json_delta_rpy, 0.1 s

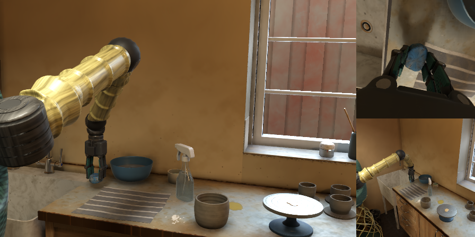R 860 13 67, -1 0 -100, 1 -100 0, 43. Camera -658 -793 609, 95 28 -17, 29 -96 2

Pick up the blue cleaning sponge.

{"arm": {"position": {"x": 0.0, "y": -1.2, "z": 2.9}, "grip": 0.38}}
